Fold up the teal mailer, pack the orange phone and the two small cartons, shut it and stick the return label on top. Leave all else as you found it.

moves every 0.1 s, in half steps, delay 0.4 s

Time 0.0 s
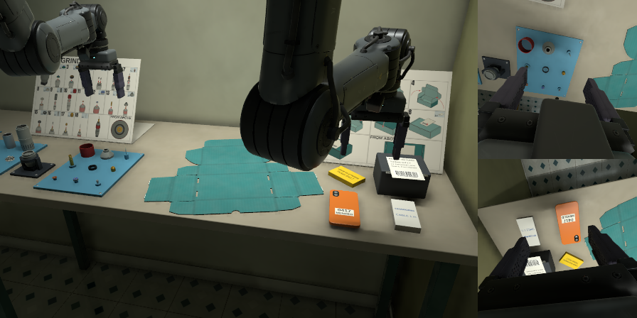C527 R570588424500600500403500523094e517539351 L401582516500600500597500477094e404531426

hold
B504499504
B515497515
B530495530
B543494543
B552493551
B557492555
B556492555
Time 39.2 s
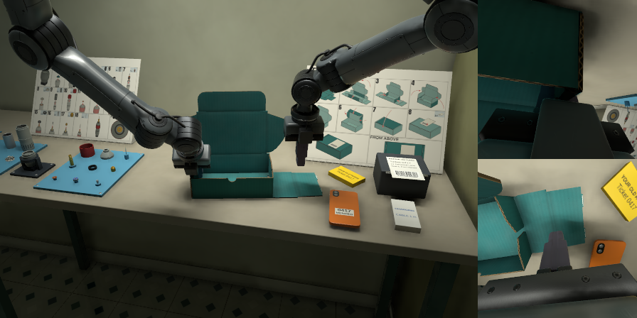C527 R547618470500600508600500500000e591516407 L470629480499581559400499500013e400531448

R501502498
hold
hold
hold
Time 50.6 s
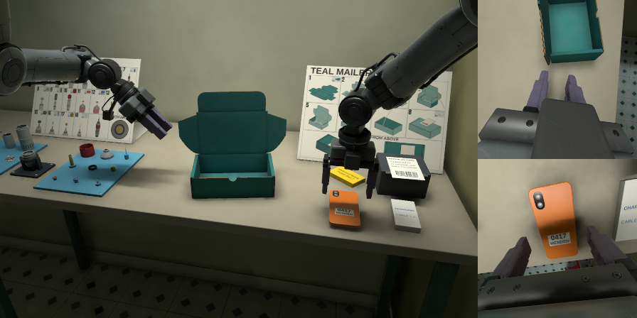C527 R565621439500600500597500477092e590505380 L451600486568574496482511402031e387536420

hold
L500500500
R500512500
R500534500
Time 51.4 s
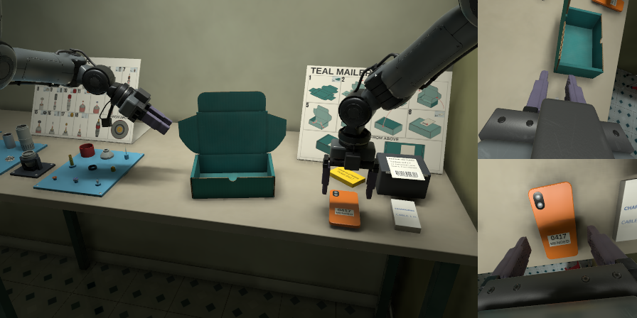C527 R565622439500600500597500477092e589505380 L452598489577564500499500400031e383534421

R500512500
R500504500
hold
hold
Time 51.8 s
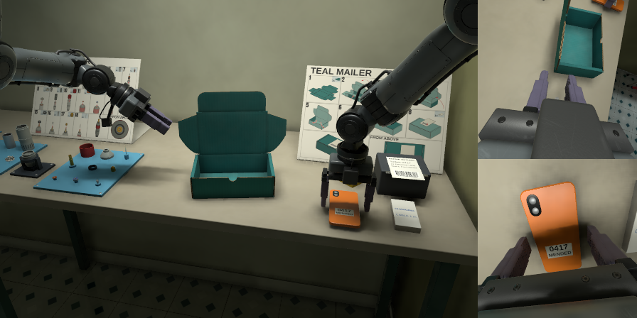C527 R565632439500600500597500478092e587510383 L452598489577564500499500400031e383534421

R498500499500500500495
hold
R500500500500500500495
hold
R500500500500500500495
hold
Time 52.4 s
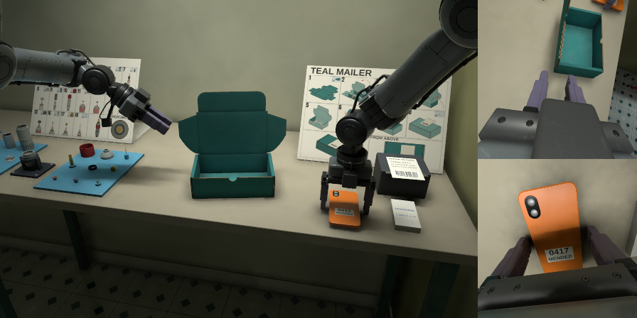C527 R565633439500600500597500477092e586511384 L452598489577564499499500400031e383534421

R500500500500500500495
hold
hold
R500500500500500500495
hold
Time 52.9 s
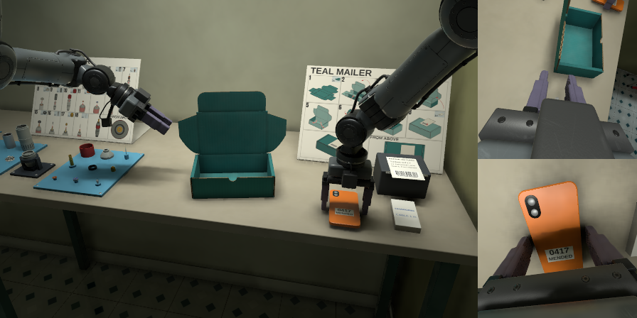C527 R565633439500600500597500477087e586511384 L452598489577564500499500400031e383534421

R500500500500500500495
hold
R500500500500500500495
hold
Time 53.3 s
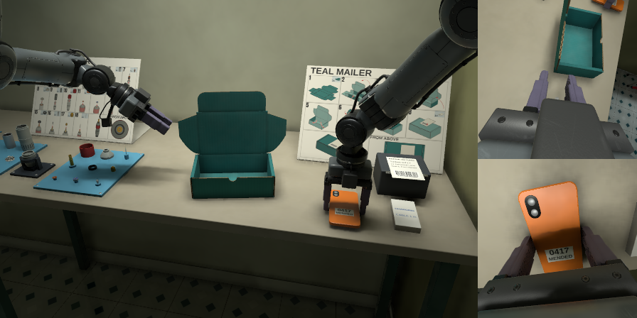C527 R565633439500600500597500477076e586511384 L452598489577564500499500400031e383534421

R500500500500500500495
hold
R500500500500500500504
hold
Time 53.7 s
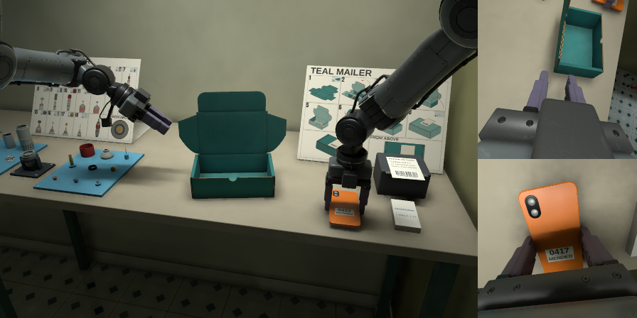C527 R565633439500600500597500477071e586511384 L452598489577564499499500400031e383534421

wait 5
R502486501
R502468501e507486488
R500448500e512476481
R493438501500504500500e512474481
R463448517500522500500e486500481
R429466532500540500500e450534484
R409476539500548500500e428552486
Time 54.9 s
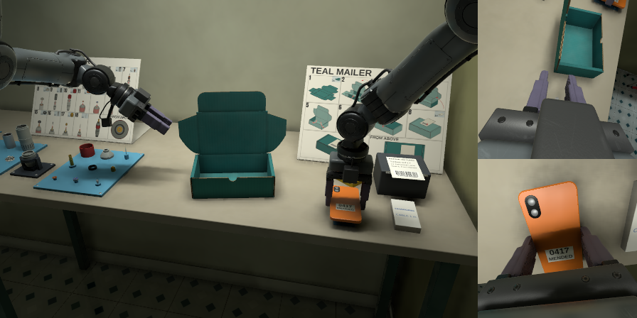C527 R565627439500600500597500477071e588508381 L452598489577564499499500400031e383535421

R410476541500550500500e420554490
R413476540500550500500e418550495
R411476540500550500500e420544500
R409482539500550500500
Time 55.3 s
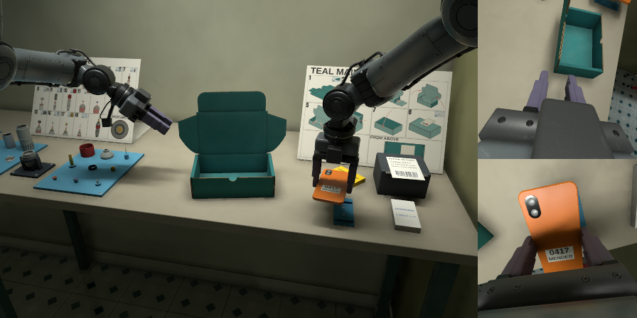C527 R555618443500600500591500458071e584510378 L452598489577564499499500400031e383535421

R411488540500548500500
R413494540500548500500
R411498540502550501500
R409502539502550501500
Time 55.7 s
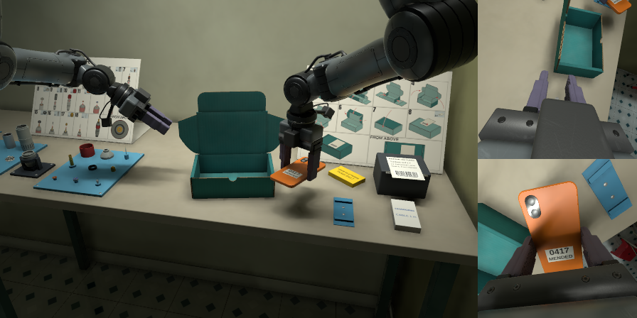C527 R535613452500600500568500426071e566521377 L452598489577564499499500400031e383535421

R411504540500548500500
R410504541499548502500
R416502537500546500500
R448500522500528500500
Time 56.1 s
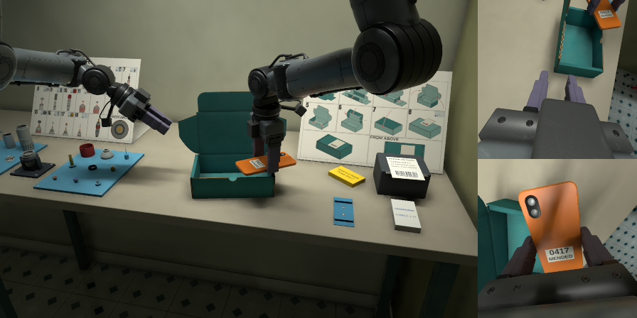C527 R515612461500600500535500406071e558528385 L452598489577564500499500400031e383535421

hold
hold
R501500498
R499504502
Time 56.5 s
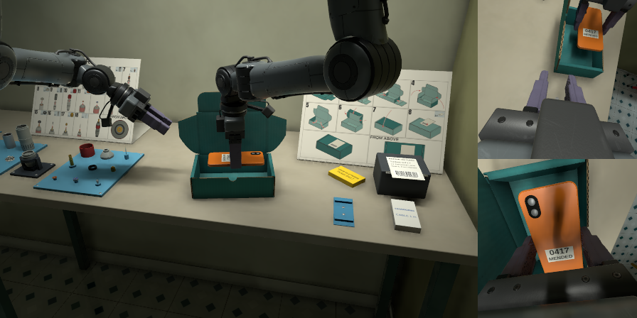C527 R497613470500600500501500400071e551535399 L452598489577564500499500400031e383535421

R500534500
R500564500
R500572500
R502566501
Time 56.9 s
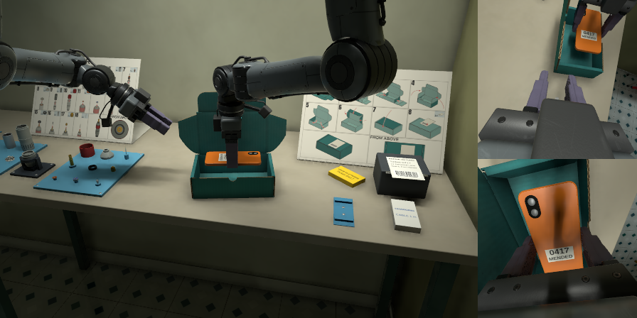C527 R496614470500600500500500400071e550536401 L452598489577564499499500400031e383535421

R500552500
R500534500
R500518500e490502503
R500510500500500500510e492500499
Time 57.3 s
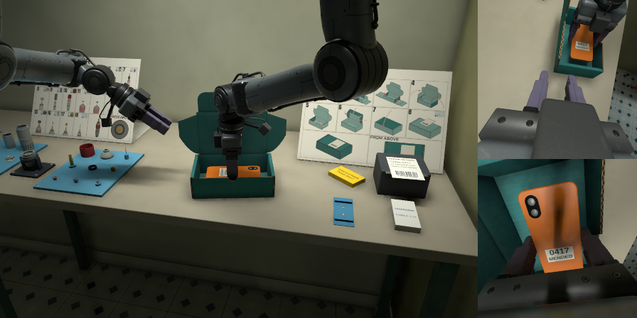C527 R496627470500600500500500400071e548537403 L452598489577564500499500400031e383535421

hold
hold
hold
hold
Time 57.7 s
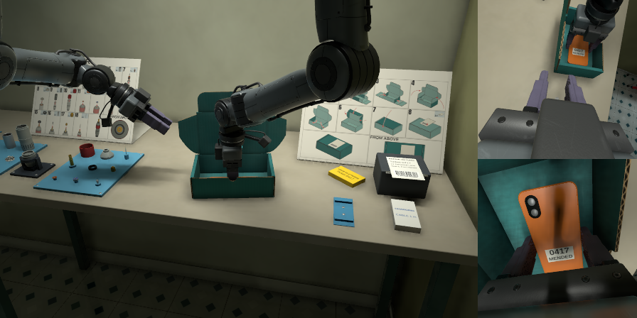C527 R496634470500600500500500400071e545538406 L452598489577564499499500400031e383535421

hold
R501474498
R501442498
R502416501 L500500500
R509408499500500500494
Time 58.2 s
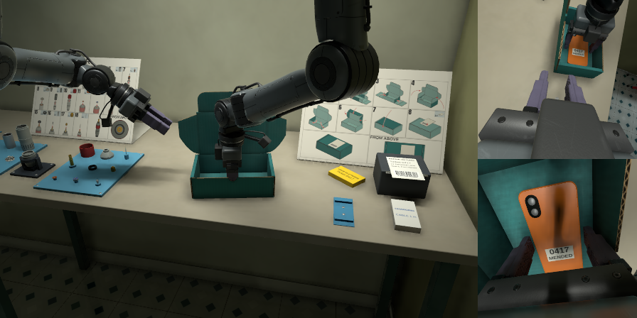C527 R496634470500600500500500400081e545538406 L452598489577564499499500400031e383534421

R548436483500492500500
R591474466500484500500
R611492459500480500500
R609494460500480500500
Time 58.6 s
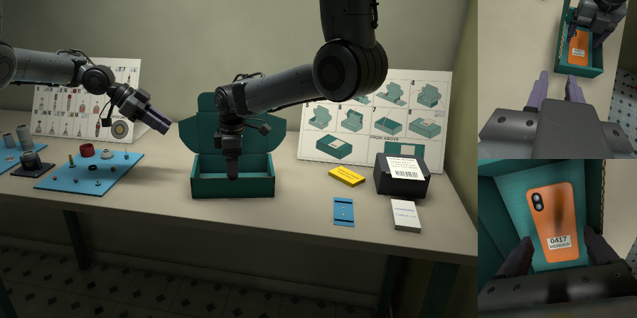C527 R496623470500600500500500400081e548537402 L452598489577564499499500400031e383534421

R608494462501480498500e487464424
R611494460501480498500e474466431
R611494459500480500500e466472445
R613496461498478499500e467482463
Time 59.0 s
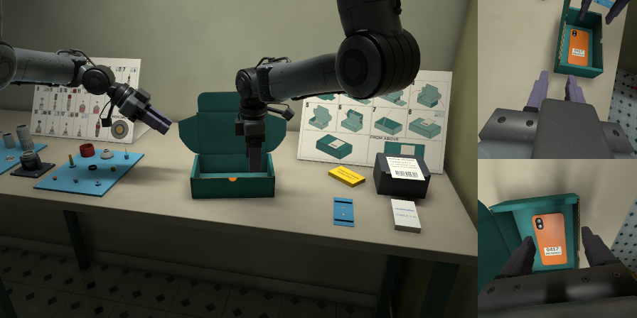C527 R513614464499600500510500400075e554531388 L452598489577564499499500400031e383534421

R610502462498470499500e487490480
R606508463500460500500e521490491
R606512463500452500500e556484494
R603514464501448498500e581474496
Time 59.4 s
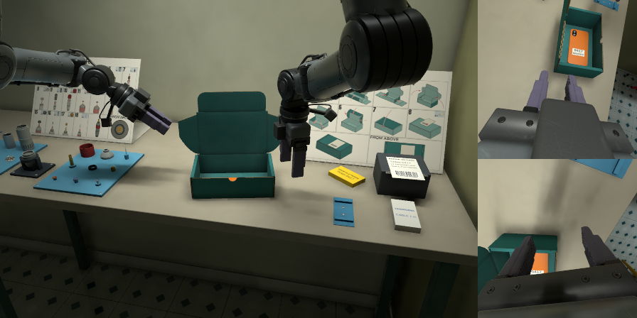C527 R537613455499600500525500403075e548524373 L452598489577564499499500400031e383534421

R601516463500446500500e589466499
R601518463500446500500e587462503
R602518466500446500500e584460506
R603518464500446500500e578460510
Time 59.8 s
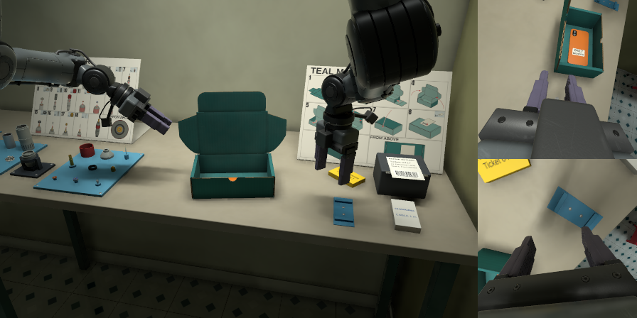C527 R563614445500600500557500418075e557519370 L452598489577564499499500400031e383535421

R603518464500444500500e572458514
R593516466501448498500e560464518
R558508480501470498500
R518502492500490500500
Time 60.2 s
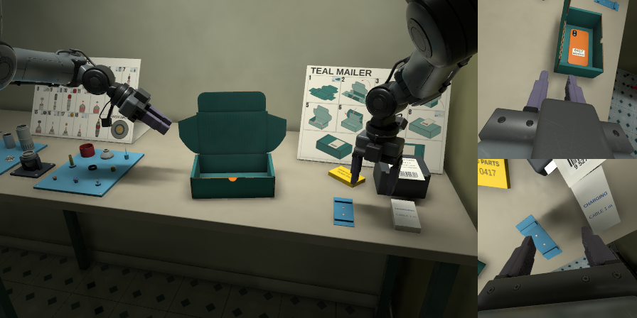C527 R583618438500600500583500444075e571513370 L452598489577564499499500400031e383535421

hold
hold
hold
hold
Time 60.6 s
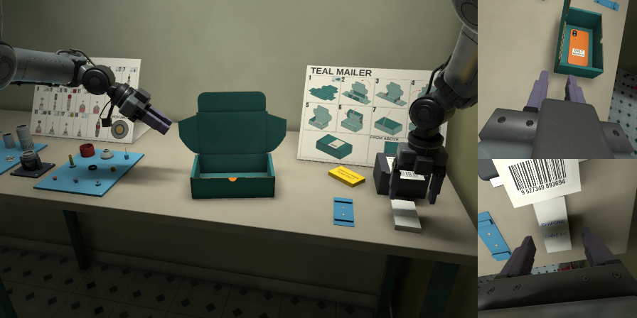C527 R602621431500600500597500475075e584505373 L452598489577564499499500400031e383534421

R498502499
R498502499
hold
hold
R492522503500502500500
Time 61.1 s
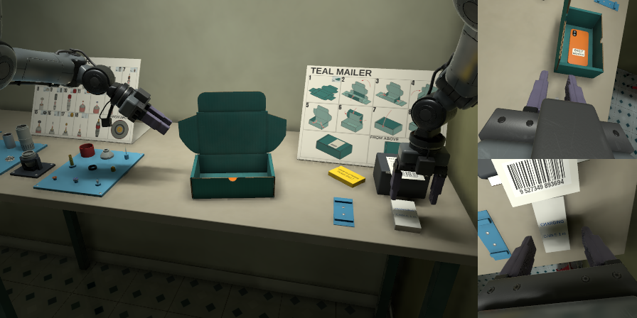C527 R602621431500600500597500476075e584505373 L452598489577564500499500400031e383534421

R487544506500504500500
R490550504
R497544501
R503532499
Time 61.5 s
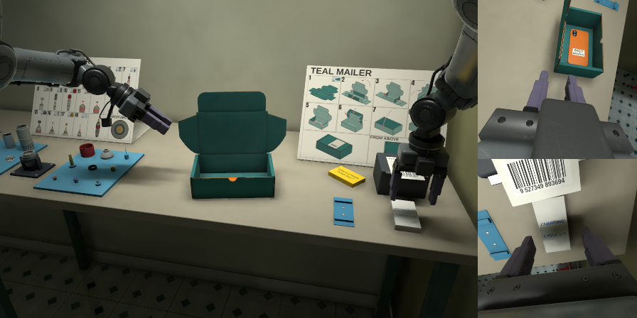C527 R602622431500600500597500476075e584505373 L452598489577564500499500400031e383534421

R501520498
R500508500
hold
hold
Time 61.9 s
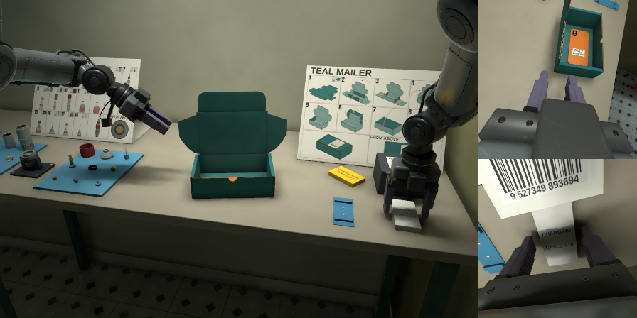C527 R600633431500600500597500474075e582511379 L452598489577564500499500400031e383534421

R500500500500500500496
hold
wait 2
R501500498500500500496
hold
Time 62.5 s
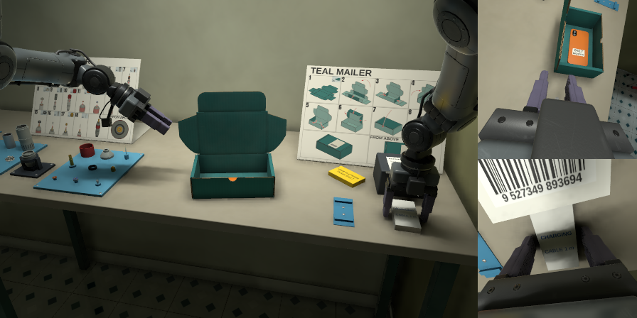C527 R600634432500600500597500474075e582512379 L452598489577564499499500400031e383534421

R500500500500500500496
hold
R500500500500500500496
hold
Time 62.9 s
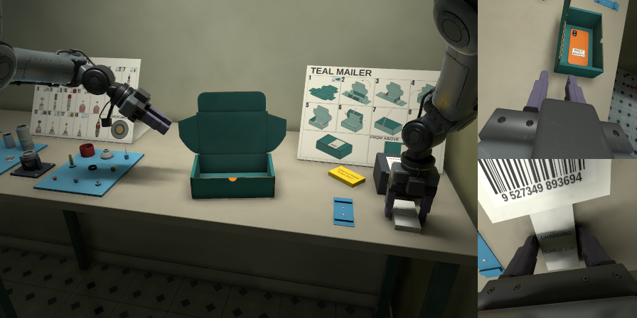C527 R600634431500600500597500474067e582512379 L452598489577564500499500400031e383534421

R500500500500500500496
hold
R500500500500500500496
hold
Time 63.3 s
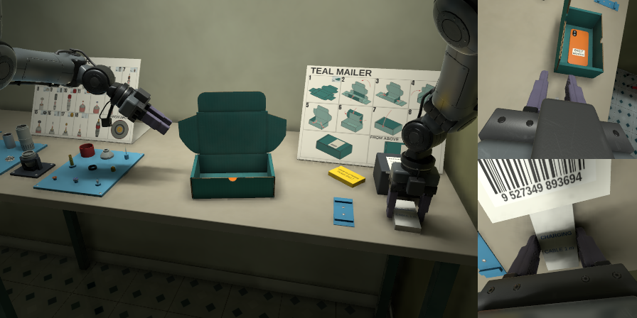C527 R600634431500600500597500474059e582512379 L452598489577564500499500400031e383534421

hold
hold
hold
hold
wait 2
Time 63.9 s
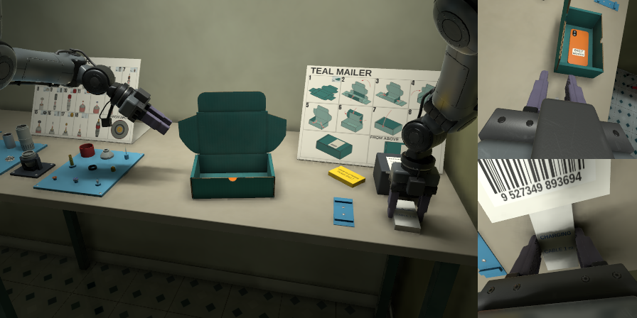C527 R600634431500600500597500474054e582512379 L452598489577564499499500400031e383534421

R502500501
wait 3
R500486500e496496490
R500470500
R501450498
R492438503500504500506
R456452519500522500500e477498476
R416474533500540500500e447528481
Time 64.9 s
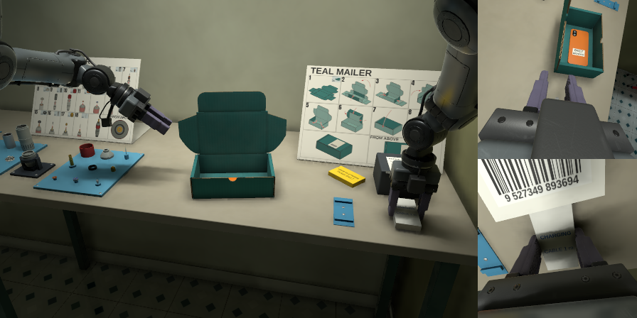C527 R600632432500600500597500474054e582511378 L452598489577564500499500400031e383534421

R393484541500550500500e432542488
R395484542500552500500e427544494
R399484541500550500500e423542499
R397484543499548502500e419540502
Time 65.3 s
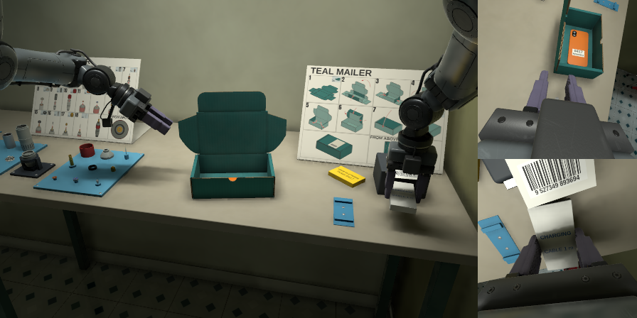C527 R594621434500600500593500463054e581508373 L452598489577564499499500400031e383534421

R395482542499550502500e418536506
R397482541500550500500e421528505
R397484541500550500500e433520505
R397486541500548500500e458514507
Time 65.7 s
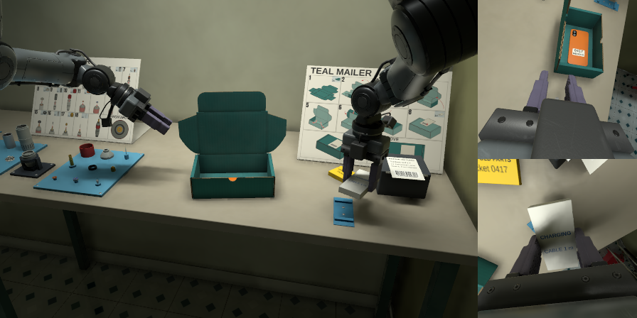C527 R571617443500600500572500431054e565517371 L452598489577564499499500400031e383535421

R396490538500542500500e494512515
R395494536500534500500e522514526
R395498536500526500500e533520541
R396502534500520500500e532526556
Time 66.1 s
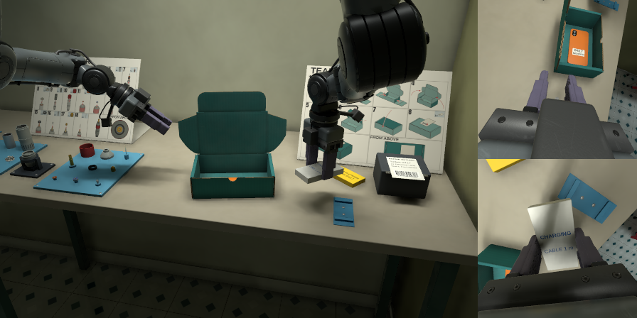C527 R548613453500600500540500408054e548523372 L452598489577564499499500400031e383534421

R394504533500518500500
R392504532502518501500
R393504530502518501500
R402504530499516502500
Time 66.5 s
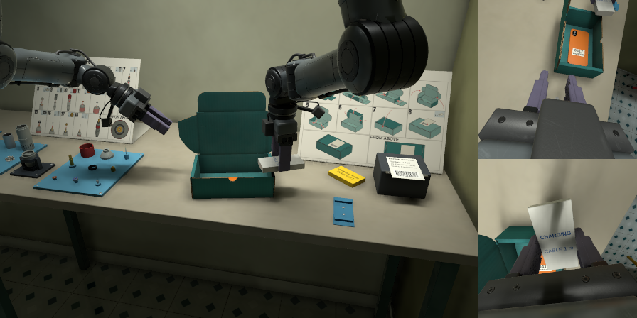C527 R522612462500600500515500401054e552528382 L452598489577564500499500400031e383534421

R439502518499510502500
R478500506
hold
hold
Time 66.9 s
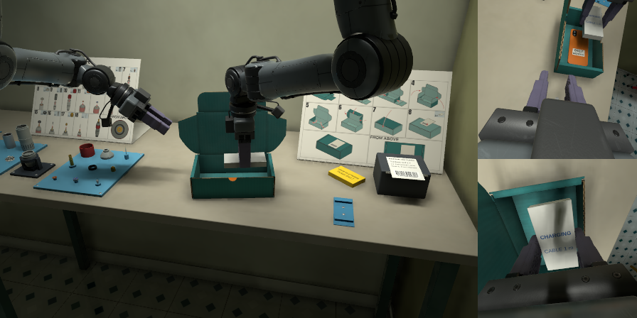C527 R501613468501600500503500400054e554534395 L452598489577564500499500400031e383534421

R498530499
R500558500
R500562500
R502552501
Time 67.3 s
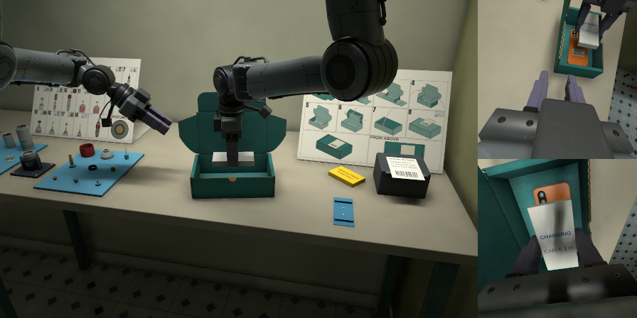C527 R496614470500600500500500400054e550536401 L452598489577564499499500400031e383534421

R500542500
R500532500
R500518500
R502508501500500500510
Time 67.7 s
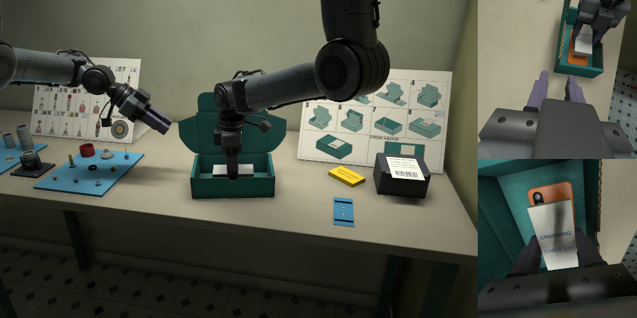C527 R496625470500600500500500400054e548537403 L452598489577564500499500400031e383534421

R502504501
R500502500
hold
hold
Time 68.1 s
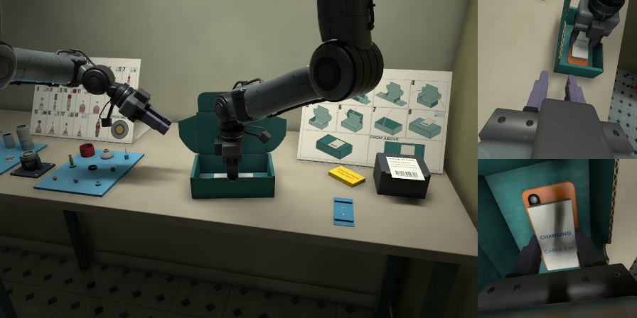C527 R496631470500600500500500400054e546537405 L452598489577564500499500400031e383534421

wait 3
R500474500
R500446500
R500428500
R507426499500502500510
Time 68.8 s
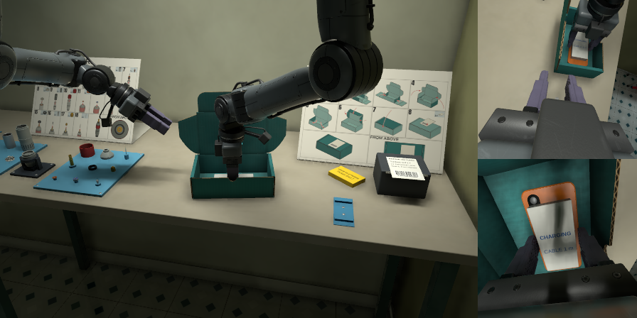C527 R496631470500600500500500400064e546537405 L452598489577564499499500400031e383534421

R546450493500508500500
R590478486500514500500
R610492479498518499500e489474420
R611492482498518499500
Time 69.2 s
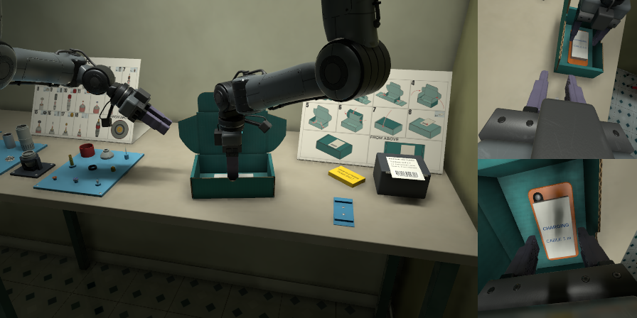C527 R496621470500600500500500400064e549536402 L452598489577564499499500400031e383534421

R609494486500518500500
R612496489501520498500
R610500499501526498500
R608506511501534498500
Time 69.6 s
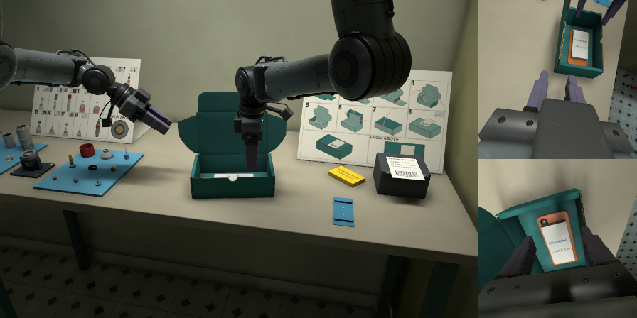C527 R515613466500600499489499401074e548531385 L452598489577564499499500400031e383534421

R602514526500544500500
R600520536500550500500
R598524541501552498500
R599524544501554498500
